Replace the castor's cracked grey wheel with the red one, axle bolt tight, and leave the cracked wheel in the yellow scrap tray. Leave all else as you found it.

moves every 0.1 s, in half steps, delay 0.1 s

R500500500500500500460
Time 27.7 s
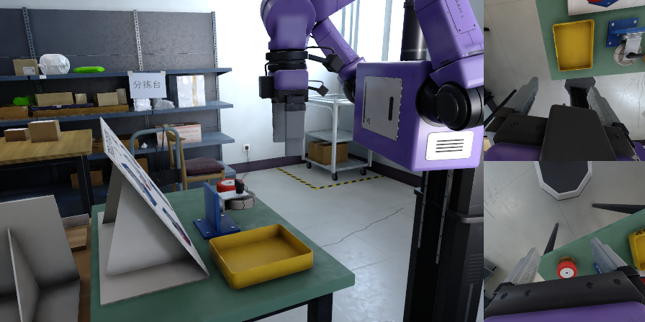C516 R531553485500600500509500400094e557461556 L517535397500600500491500600094e587452434

R491502491500486500460 L502514496
R476504476500466500460 L504536493e494496477
R456508455500434500477 L505568487e483498468
R436512433500406500500 L506596480
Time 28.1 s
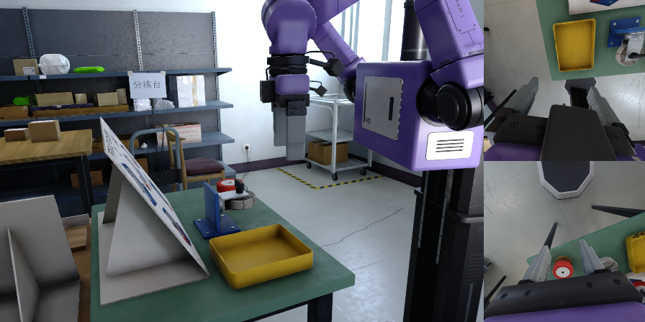C516 R529554483500600500520500402039e556462555 L517538397500600500491500600094e586452433

R422516416500384500500e410574448 L508602477
R415518408500372500500e410586439 L507592481
R413520407499368502500e417594434 L506562488
R413518407497366501500e430594427
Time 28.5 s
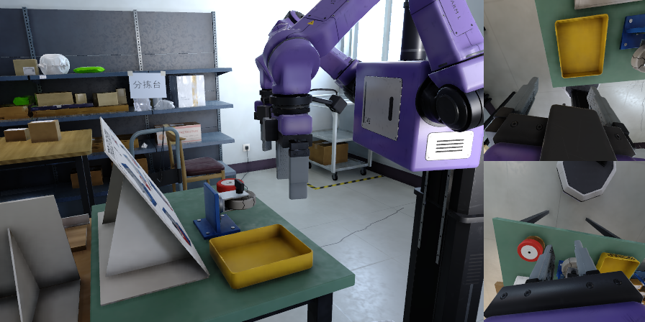C516 R516556470501600501575500434038e542473547 L518554393500600500491500600094e581453428

R415518408497368501500e441596422
R414516410497370501500e452596414
R423516419499384502500e467586420
R437514435499406502500e481570429
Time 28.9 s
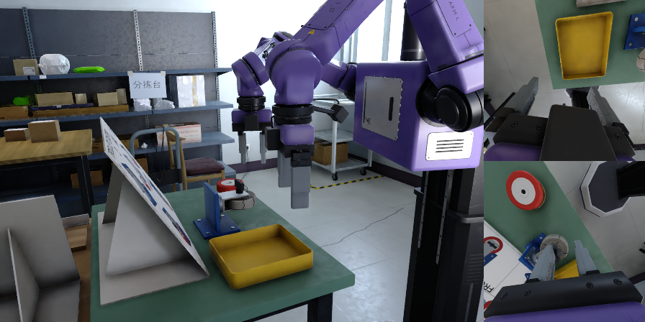C516 R502559455501600500600499503038e531488534 L519556393500600500491500600094e579454427

R460510456498436504500
hold
R493500492
hold
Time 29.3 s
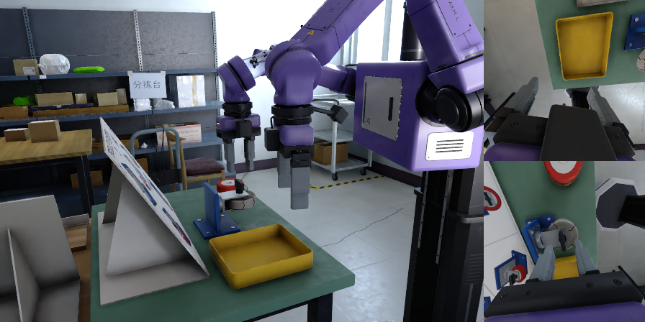C516 R495561448500600500593499538038e529498525 L519557393500600500491500600094e579454427

R498500499500500500500 L500500500
hold
hold
hold
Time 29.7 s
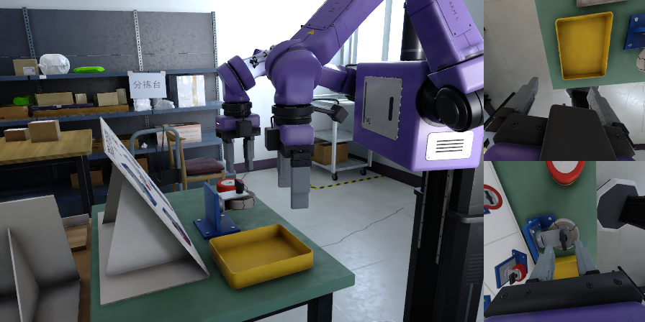C516 R495561448500600500592500538038e529498524 L519557393500600500491500600094e579454427

R499514502
R497528501499502502500
R497542501
R497546501
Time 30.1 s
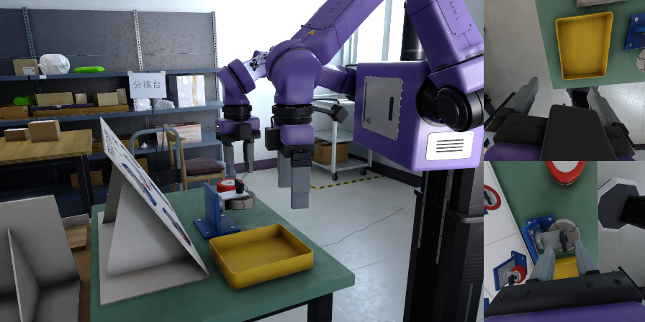C516 R495563448500600500593500538038e529499524 L519557393500600500491500600094e579454427

R499544502500502500500
R500538500
R500524500
hold
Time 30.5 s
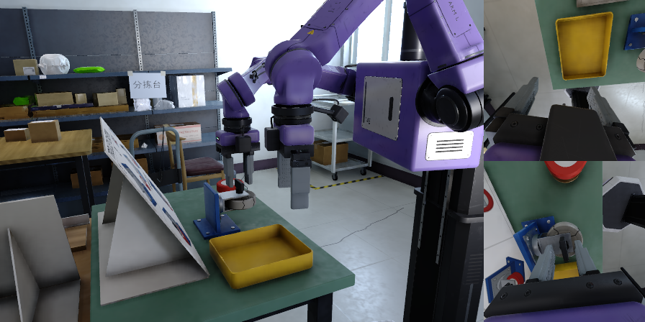C516 R494570448500600500593500537038e528501524 L519557393500600500491500600094e579454427

R500504500
R500500500500500500462
hold
hold
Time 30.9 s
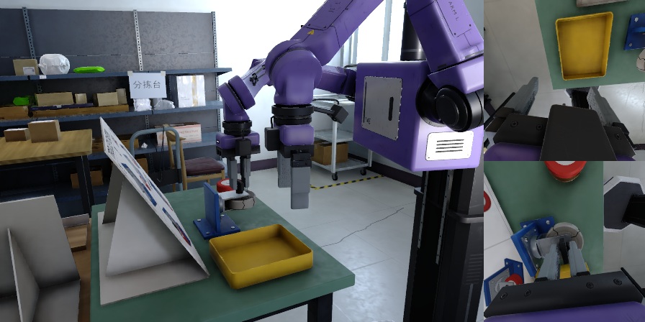C516 R494571448500600500593500537009e528502524 L519557393500600500491500600094e579454427

hold
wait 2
R500500500500454500500e495520506
R500498500500408500500
R500498500500368500500e491540513
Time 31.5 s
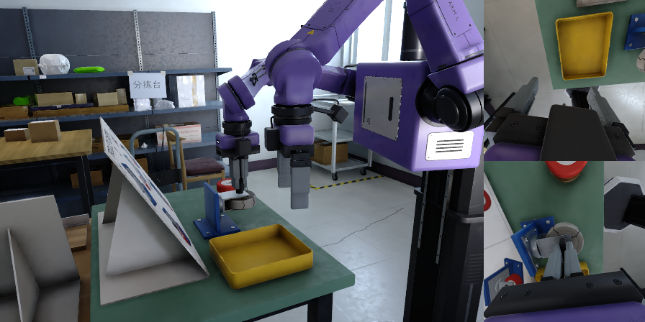C516 R494571448500600500591500540009e528503524 L519557393500600500491500600094e579454427

R500498500500360500500
R500498500500378500500e494536511
R500498500500404500537
R500500500499442502500
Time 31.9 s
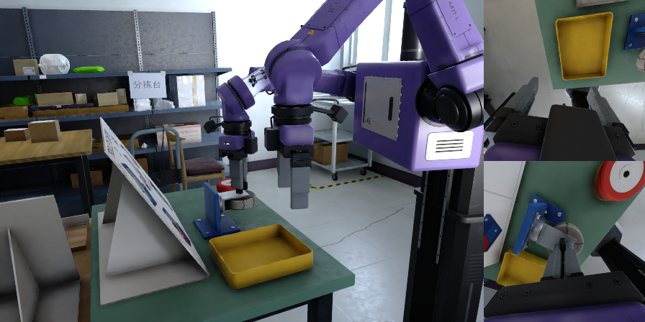C516 R494571448500600500540500592009e526509525 L519557393500600500491500600094e579454427

R500500500500470500500
hold
R504500502500500500500
R521500507500506500500
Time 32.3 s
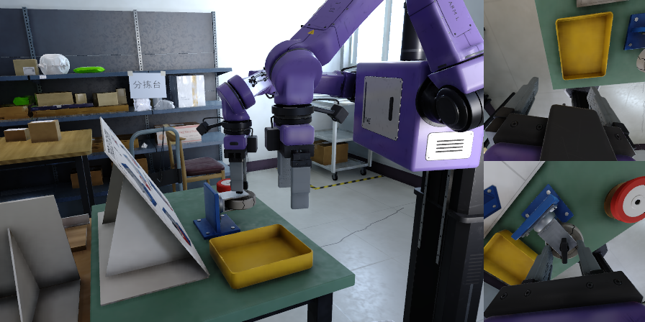C516 R494571448500600500515500599046e526511526 L519557393500600500491500600094e579454427

R540500514500514500500
R553500523500520500500e497486541
R553498532500524500500
R532498542500526500500
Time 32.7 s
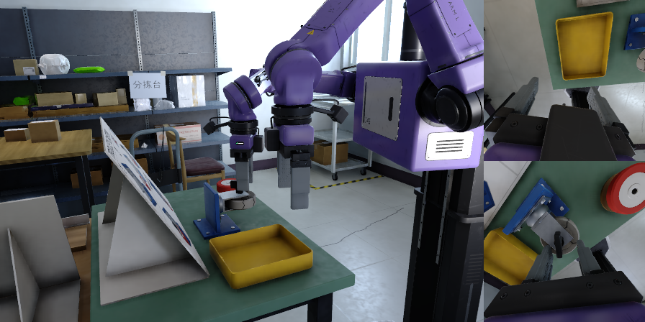C516 R499571450500600500521500598046e525509529 L519557393500600500491500600094e579454427

R508498549501526498500
R473500551501526498500
R451500547501526498500
R436500528500528500500e499506506
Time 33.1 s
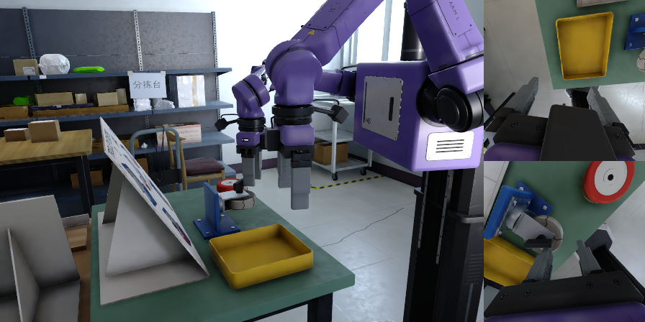C516 R502571456500600500534500594046e525507537 L519557392500600500491500600094e579454427

R433500508500528500500e498512483
R450500479500528500500
R472500458500526500500
R503498443499526502500
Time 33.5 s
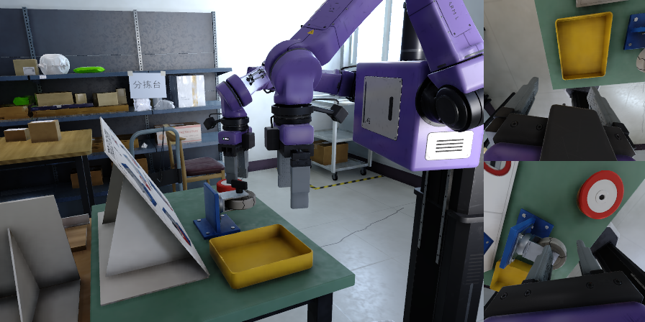C516 R492571459500600500549500587045e525508536 L519557393500600500491500600094e579454427

R531498437499526502500
R555498443499528502500
R570498456500526500500
R572500479500526500500e504480500
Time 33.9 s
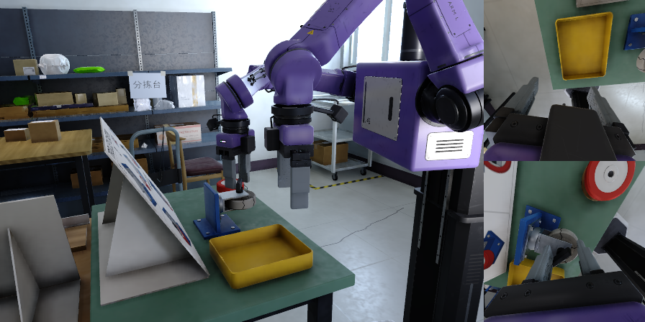C516 R495571450500600500561500579046e526506527 L519557393500600500491500600094e579454427

R563500505500526500500
R537500533500526500500
R515498553498526499500
R486498562501526498500
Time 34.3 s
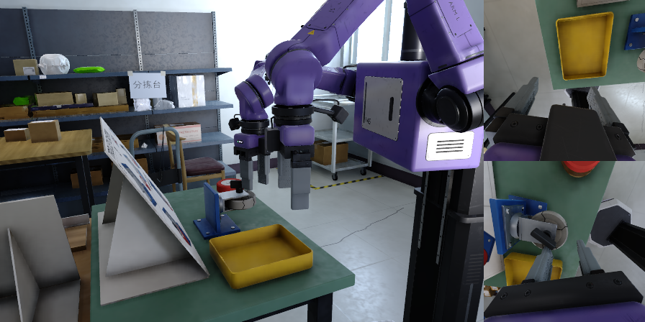C516 R505571448499600500573501569046e527503529 L519557392500600500491500600094e579454427

R464498560501526498500
R447500545501528498500e498504526
R441500521500528500500e498506504
R452500488500528500500e498512474
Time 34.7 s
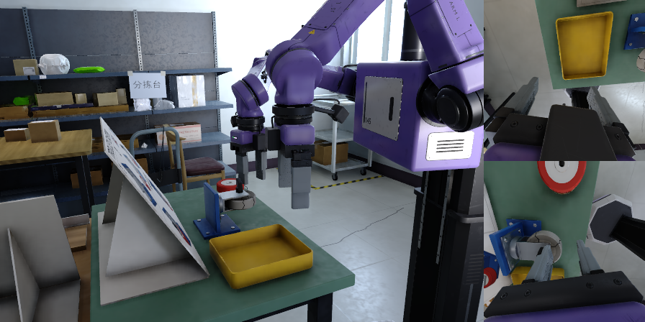C516 R501571458500600500582500557045e527501537 L519556393500600500491500600094e579454427

R467500460502526501500
R490500436502526501500
R511500422500526500500
R533498424499526502500
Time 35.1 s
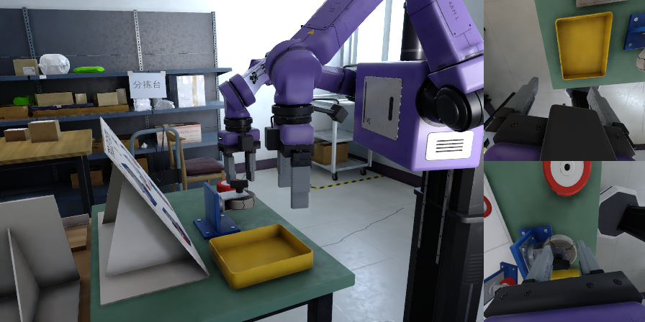C516 R495571454500600500590500544045e527502530 L519556393500600500491500600094e579454427

R548498437499526502500
R556498466499526502500e507484481
R554500496500526500500
R543498529498526499500
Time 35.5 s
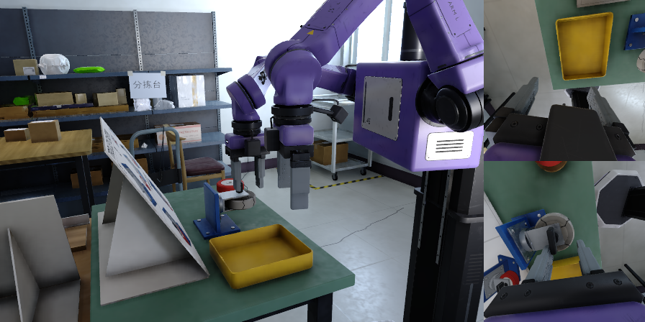C516 R501571443500600501596500529046e529500521 L519557392500600500491500600094e579454427

R528500555498526499500
R505498568500528500500
R485498569501528498500
R464498551501528498500
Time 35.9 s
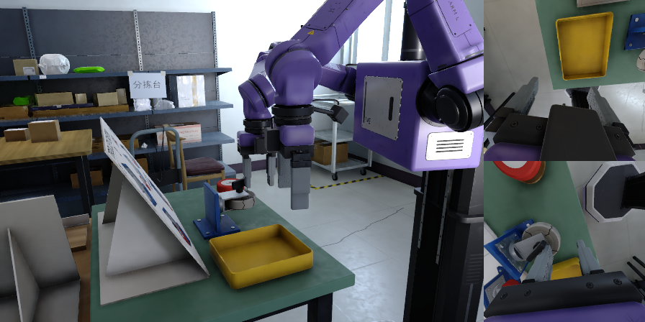C516 R507571449499600499599501515046e529496528 L519557392500600500491500600094e579454427

R454500528501526498500e496506512
R450500492500526500500e498514478
R454500463500526500500e499520450
R467500433500526500500e506520424
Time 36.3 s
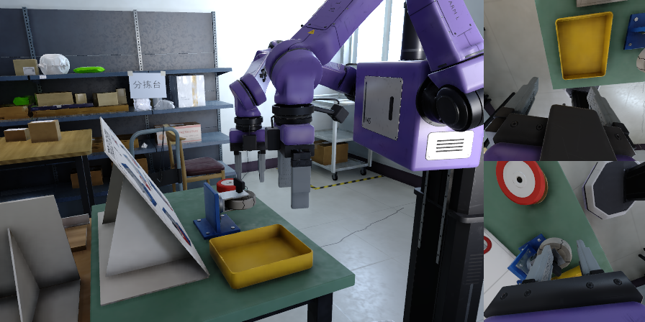C516 R500570455500600500600500499045e529495532 L519556393500600500491500600094e579454427

R483500419500526500500e511518413
R506500420499526502500e516510422
R527500431499526502500e517502441
R543500461499526502500
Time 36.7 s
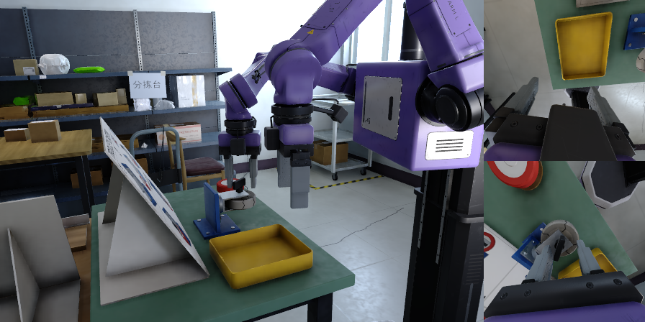C516 R496570444501600500599499484046e530498519 L519557393500600500491500600094e579454427

R551498493500526500500
R552498525500526500500
R544498550500528500500
R526498563500526500500
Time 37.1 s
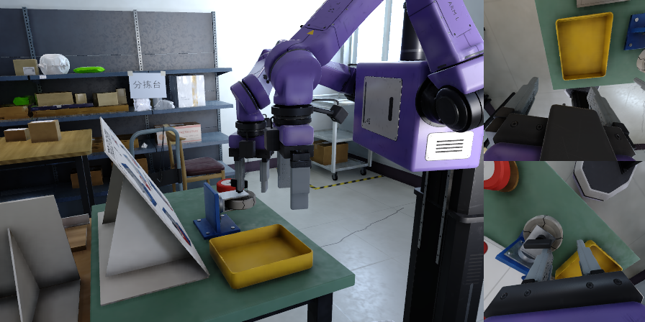C516 R503570440500600500595500469046e532495517 L519557393500600500491500600094e579454427

R505498568500528500500e495476561
R479498552501526498500e496490543
R459500531501526498500
R443500497501526498500
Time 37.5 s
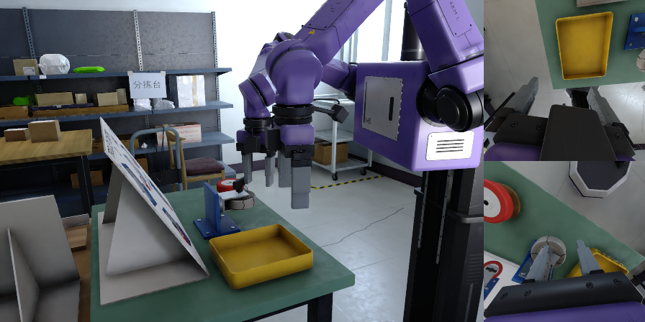C516 R506570450499600499589500455045e531490526 L519556393500600500491500600094e579454427

R438500472500526500500
R449500455500524500500
R465500455500520500500
R481500481
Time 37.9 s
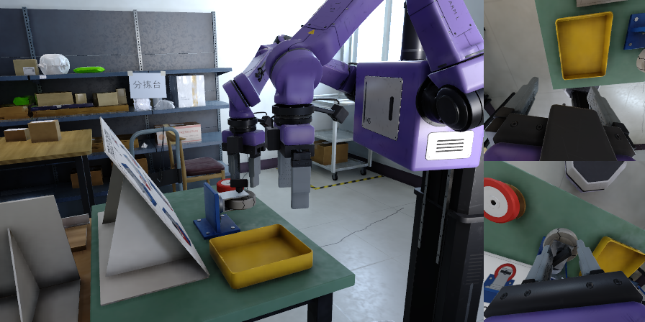C516 R497570448500600500582500442046e531493521 L519557393500600500491500600094e579454427

R493500510
R499500524499502502500
hold
hold
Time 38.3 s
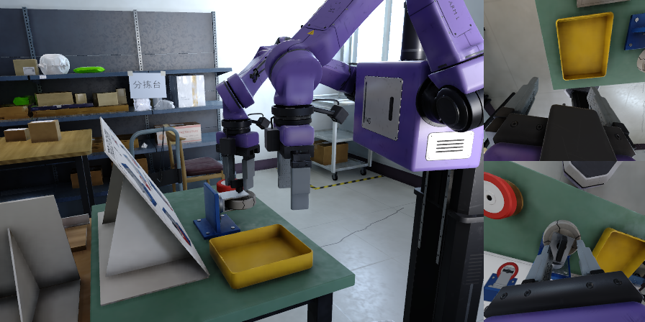C516 R494570447500600500578500438046e532494519 L519557392500600500491500600094e579454427

R500500500500500500460
R501500498500500500460
R500500500500500500460
hold
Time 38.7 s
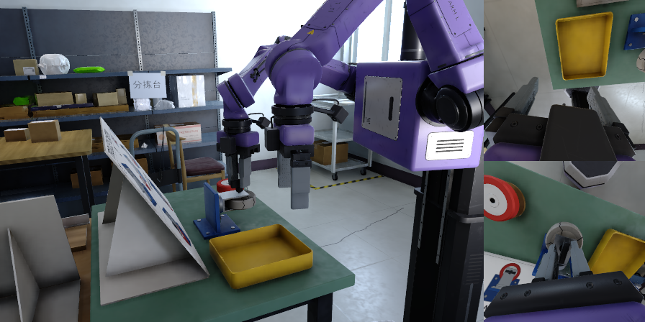C516 R494570448500600500578500438011e532493520 L519557393500600500491500600094e579454427

R502498501500494500500
R502498501500466500500e493514510
R502496501500434500500
R502494501500408500500
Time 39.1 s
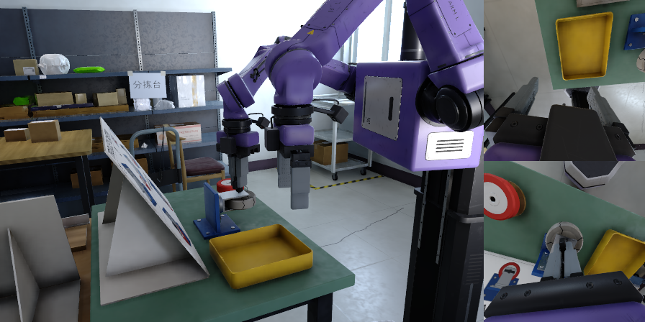C516 R494570448500600500581500441009e531493520 L519557393500600500491500600094e579454427

R502492501500404500500
R502492501500430500500e490520511
R502492501500462500500
hold
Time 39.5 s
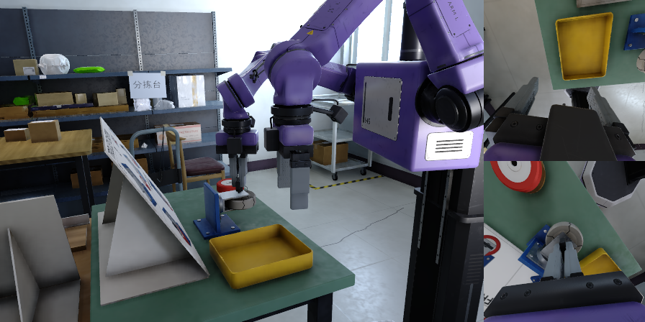C516 R494570448500600500599500487009e529497522 L518557393500600500491500600094e579454427

hold
hold
R502492501500464500500
R502492501500428500500
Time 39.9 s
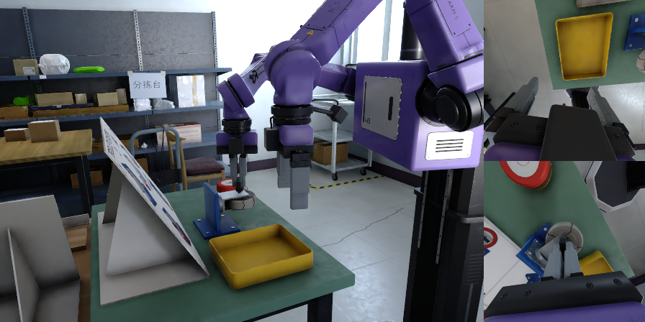C516 R494570448500600500600500493009e529499523 L518557393500600500491500600094e579454427

R502492501500398500500e492526511
R502492501499396502500e490528511
R502492501499424502500e492522507
R500492500499458502500
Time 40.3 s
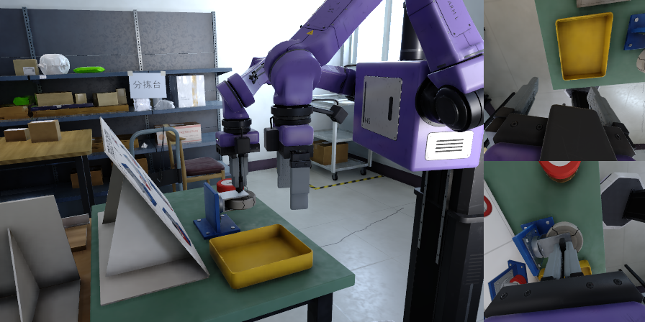C516 R494570448500600500592500538009e528502524 L518557393500600500491500600094e579454427

hold
hold
R500502500
hold
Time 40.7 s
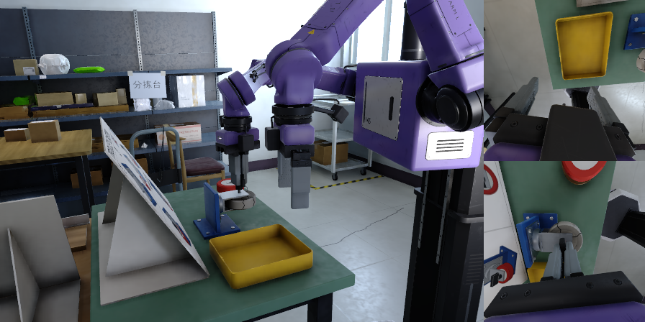C516 R494569448499600500584501555009e527503525 L519557393500600500491500600094e579454427

R502490501
R502472501
R502450501
R500436500
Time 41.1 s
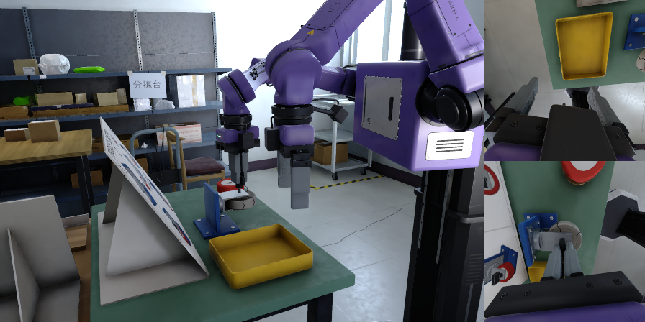C516 R494567448500600500584501555009e527503525 L519557393500600500491500600094e579454427

R496432512
R490440528e504476522
R478454556e497484544
R468472583501500498500e494494567
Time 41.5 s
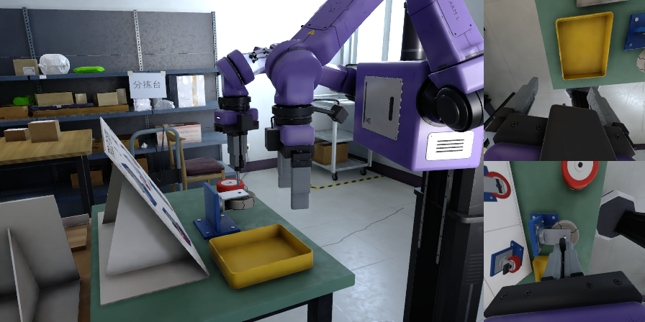C516 R494556450499600500584501555009e529497526 L519557392500600500491500600094e579454427

R458486607 L494500512500498500500
R451496624 L485502533500496500500
R449498633 L474504563500490500500e496504512
R448498635 L460506594500486500500e495502504
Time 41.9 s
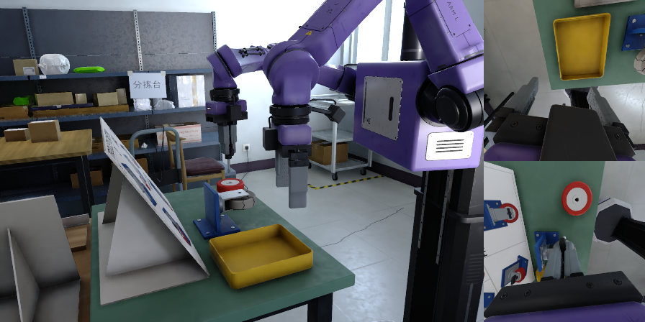C516 R487554467500600500584500555009e528496539 L517557395500600500489500599094e579454428

R449496638e510512593 L452508615500482500500e491504495
R449498636e513516588 L445508627500482500500e483506493
R448498635e517518581 L444510629500482500500e475512492
R448498635e518516573 L442508630502482501500e467516494
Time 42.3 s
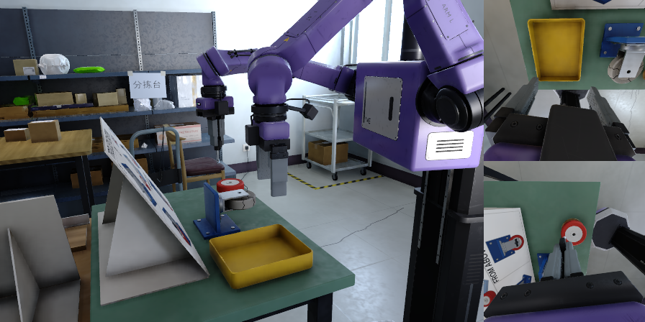C516 R478553490500600500584500555009e529498555 L510558414501600500480501598094e577455428

R448496635e519514567 L443510631502480501500e460522495
R448496635e519514559 L444508629502480501500e454526497
R448496635e519516550 L449518620502482501500e448532496
R450498632e516516542 L455534603502484501500e443538497
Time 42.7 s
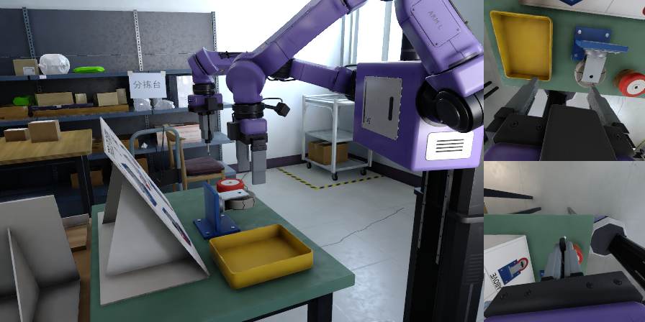C516 R470553512500600500584500555009e533500566 L500560435501600499469501595094e571458428

R453498620e514514534 L465550576502488501500e446540499
R463498598e510512523 L478560547e455538504
R474498568 L489552521e469528507
L498534508e484516505
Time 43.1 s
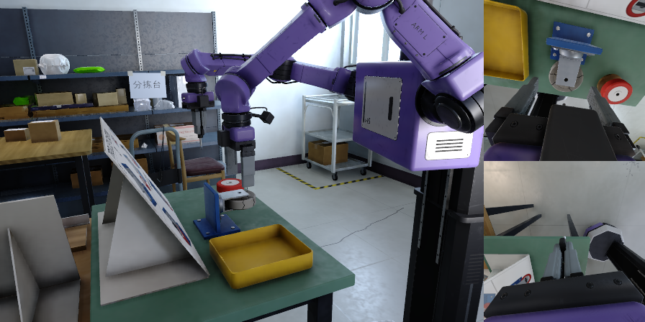C516 R462553532500600499584500555009e535503572 L495568447501600500463500593094e562465428

R495498513 Le495504502
L503504499499500502500
R500498500
hold
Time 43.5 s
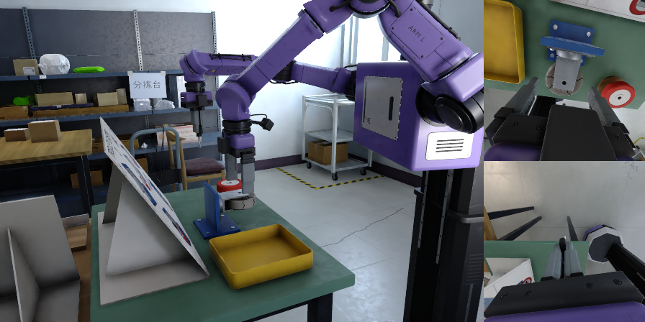C516 R461553535500600500584500555009e535503573 L495571448500600500463500593094e560467429

L498502499
L498514499
L499528497e485514490
L501542498e477520484
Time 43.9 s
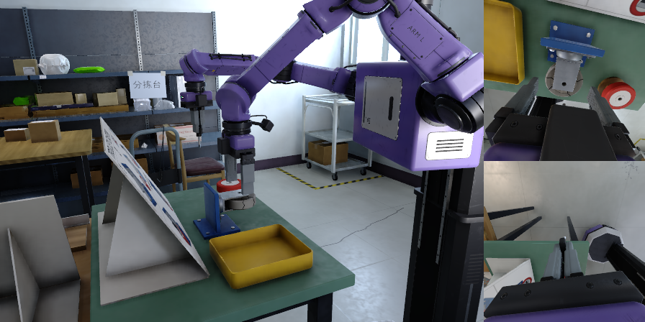C516 R461553535500600500584500555009e535503573 L494572448500600500463500593094e560467429

L500548500
L500546500
L500538500
L501524498
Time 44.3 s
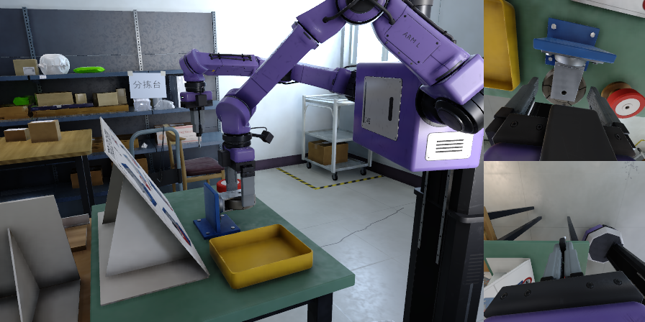C516 R461553534500600500584500555009e535503573 L494579448500600500463500593094e556470428

hold
hold
L500500500500500500473
hold
